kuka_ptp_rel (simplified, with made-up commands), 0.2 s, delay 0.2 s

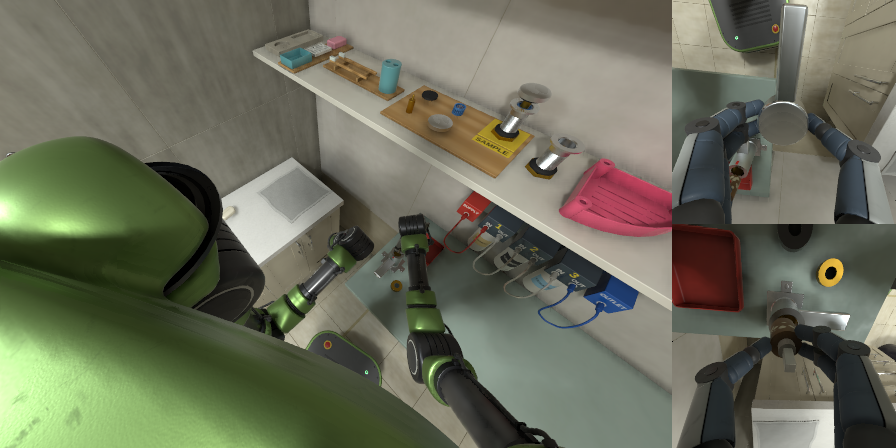R joints -29 19 78 -22 -66 -143, 581 21 162, -4 0 -100, -100 8 4, 24, tips 0 -21 144, 12 20 146, -12 21 147. L joints -16 -12 120 -38 -104 -100, 380 194 190, -2 -6 -100, 26 96 -6, 41, tips 0 30 145, 12 -29 146, -12 -27 146. Torso joints 825. Base. Camera 93 37 976, 45 28 -85, 52 -85 0

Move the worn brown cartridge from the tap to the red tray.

R: PTP_REL {A1 2.11, A2 1.91, A3 -7.00, A4 -4.73, A5 5.76, A6 5.76}
R: GRIP(9.2)
L: GRIP(26.4)
